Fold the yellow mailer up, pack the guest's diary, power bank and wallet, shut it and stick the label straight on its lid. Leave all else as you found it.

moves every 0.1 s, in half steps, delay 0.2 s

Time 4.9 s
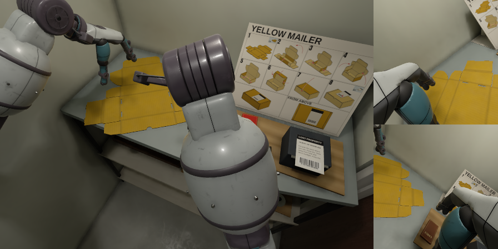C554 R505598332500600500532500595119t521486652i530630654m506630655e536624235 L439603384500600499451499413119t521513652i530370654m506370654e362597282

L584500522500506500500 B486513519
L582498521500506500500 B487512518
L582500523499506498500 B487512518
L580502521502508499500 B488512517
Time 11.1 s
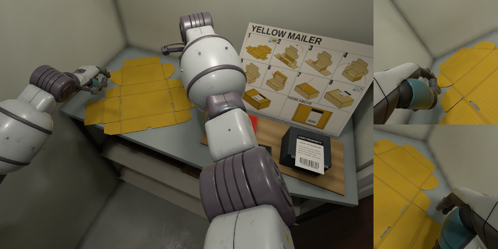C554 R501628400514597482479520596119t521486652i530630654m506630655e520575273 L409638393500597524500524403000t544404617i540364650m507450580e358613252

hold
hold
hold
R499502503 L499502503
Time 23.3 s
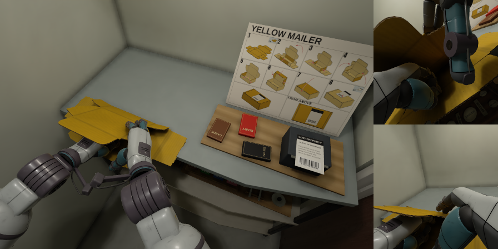C554 R447630325438570536528477593119t521486652i530628654m506632654e526638185 L429653338504591541461539417000t545404616i540365650m507450580e337626210

Rm499485502 Li499508503
hold
R500502508492500502500
R514476531481498506500e523482562
R527452559472496511500e538468603 Lm499500499
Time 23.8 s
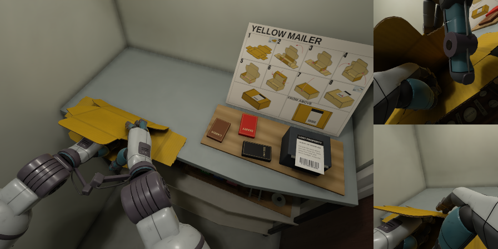C554 R447630325438570536528477593119t521486652i530628654m506630655e526637186 L429653338504591541461539417000t544404617i540364650m508449580e337626210

R540440575466494513500
R543450577464494513500m500499500 Lm499501500
R544456574464494513500m500503499
R546466574464496513500m500506499
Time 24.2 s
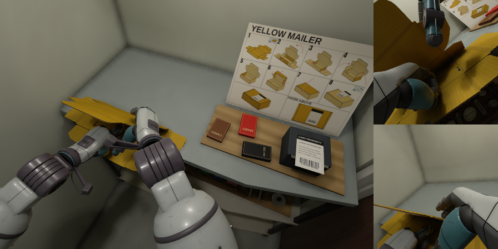C554 R452621335432570522527496596116t521486652i530628654m505617656e531633201 L429652338504591540460538417000t544405618i540365650m507449579e337626211

R551478576466496513500m500508499
R554494573469498510500m500508499 Lt500501501i500507503
R558508553475500506500m501507499
R565522526479506500500
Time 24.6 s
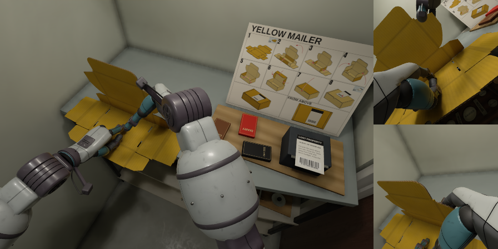C554 R461614349425566503522521595119t521486652i530628654m505625655e535623222 L429652338504592540460538417000t544405618i540365650m507450580e337625211

R574540489486510494500 Li500506502
R570544470491512490500 Li500505502
R544532474496508493500
R517512493499504496500 Li500505501
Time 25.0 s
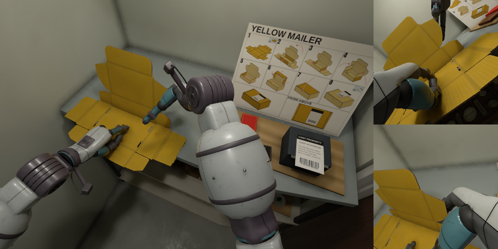C554 R476620351426567498528534590119t522486652i530628654m506630654e541618225 L429652338504591540460539417000t544404617i540364650m507450580e337625210

Lt500501501i500506502
Li500506501
hold
hold
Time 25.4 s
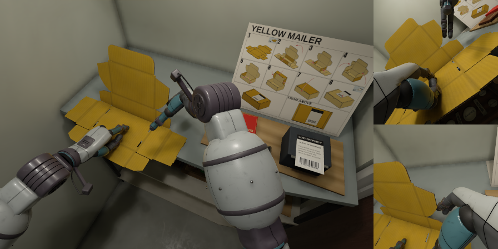C554 R478621349427569499530533589119t521486652i530628654m506630654e542619223 L429652338504592540461538416000t544404617i540364650m507450580e337625211

hold
R501504502
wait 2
Lt500501501
Li499507503
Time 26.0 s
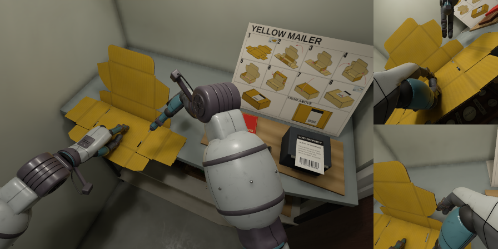C554 R478621349427569499530533589119t521486652i530628654m506630654e542619223 L429653338504592540460538416000t544404617i540364649m507450580e337625211

R501502502
R524518488499504496500
R554538471495510491500
R555540468493510492500
R529518485
R504504499
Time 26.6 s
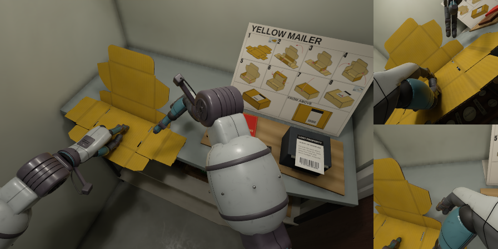C554 R483625347429571500533534588119t521486652i530628654m506630654e545619219 L429653338504592540460538417000t544404617i540364650m507450580e337625211

R497502503499500498500 Li500506502
hold
Li500506502
R500502494499496498500t500502500i500498500m500497500
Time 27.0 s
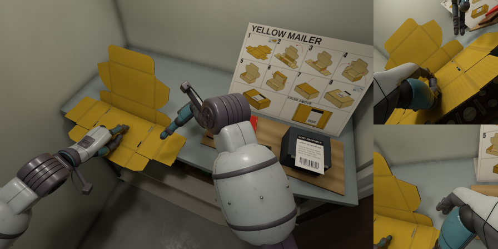C554 R487627345430572501536534587119t521486652i530628654m506630654e547620217 L429653338504592540460538416000t544404617i540364650m507450580e337625211

R497496471501486489500t500505501i500494500m500493500
R493490450504474480500t500508501i500492500m500490500
R488486447507468477500t500510501i500492499m500489500
R486490460507468477500t500511500i500492499m500489500
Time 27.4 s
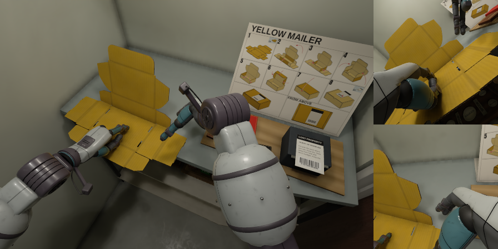C554 R487627342433574498534533588117t522489652i530624655m506627654e548619216 L429653338504592540460538416000t544404617i540364650m507450580e337625211

R478492484508468479500t500511500i500491500m500489500
R473492502512468477500t500511500i500490500m500489500 Li501506503
R468492512514468477500t500506500i500494500m500495500
R469492516514470477500t500505500i500494500m500495500 Lt500501502
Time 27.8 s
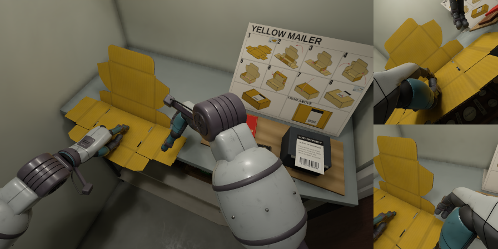C554 R484625333447584490519523595091t522502653i530613654m506613654e554616216 L429653338504592540460538416000t544404617i540364650m507450580e337625211

R468492518514470479500t500505500i500496500m500496500 Li500505502
R468494518514470479500 Li500504501
R467494516514470479500t500504500i500497500m500499500
R469494516514472477500t499500500i500499500
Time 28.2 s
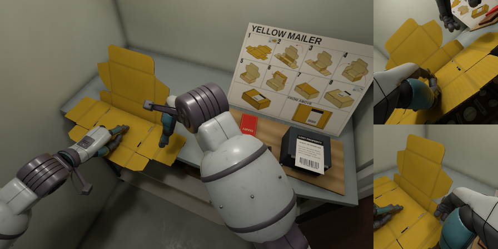C554 R479623336464593489501512599075t522509653i530605654m506606654e554612223 L428652338504591540461539417000t544404617i541364650m507450580e337626210

R469494516516470478500t499500500m499500500 Lt500502501i500506502
R467494516516470478500t500501500m500499500 Li500507502
R466498517515470481500t500501500m500499500
R462498520513468481500t500502500i500497500m500498500
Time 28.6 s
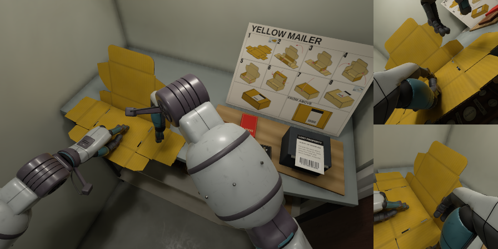C554 R473622339481598494481503598071t521512653i530603654m506604654e554608230 L428653338504592540461538416000t544404617i540363650m507450580e337625211

R458500521512466484500t500505500i500494500m500495500
R454500527510466486500t500509500i500491500m500492500
R450504528510466491500t500511500i500489500m500489500
R445506532508464491500t500511500i500495500m500489500 Li499507502
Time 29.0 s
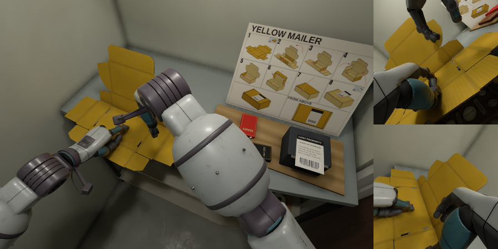C554 R466621342495600501459497591067t521514653i530600654m506602654e551604237 L429653338504592540461538416000t544404617i540364649m507450580e337625211

R444508534506462494500t500503500i500495500m500495500
R438510536505460494500t500502500i500497500m500496500 L497506499497496503500
R440514535503460497500t500498500i500501500m499500500 L489478485501486502500e510508484
R437520534503462497500t500505499i500497499m500498499 L479460465505478503500i499507503e518520457
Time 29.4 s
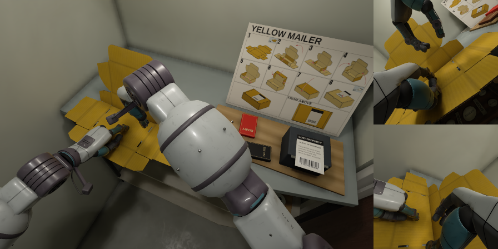C554 R456622348501600506438496578045t521525653i530591654m506590654e546600245 L429653338504592540461538416000t544404617i540364649m507450580e337625211

R439536532504466499500t500501500i500499500m500499500 L466466437511472503500t500499500i500503502e523528413
R439558527502470499500t500502500i500499500 L459494414518470503500t500499499i500496499e530534373
R443578524502474499500t501507499i500496500m500497500 L456510405520470504500i501494498e535530349
R452584519502480499500t500501500i500500501m500500501 L456514405523472506500e543524342
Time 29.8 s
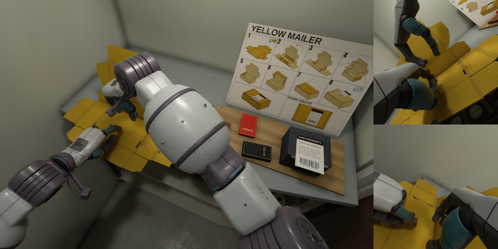C554 R442628356502600509418497557041t521527653i530588654m506588654e534596255 L423647329497590544473542413000t544405618i540370652m507450580e341631195

R472574511502488499500i500501500m500501500 L455514409523472506500i500497499e553514341
R492560502i500502500 L459526414523470506500e567510345
R500528500501500502500 L473542439523470506500e589510370
L489572464523472507500e593510408
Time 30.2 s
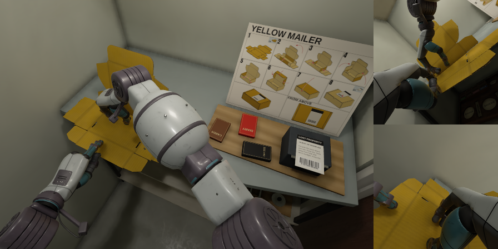C554 R434642360502600509411497546038t522529653i530588655m506588655e526597257 L415649314487583554487553416000t544405617i540364650m507450580e347633172

L503596491524474509500e572512463
Rt502499501 L509594503521478508500e553514496
R503520501 L506560506512488505500e531510507
L503522503
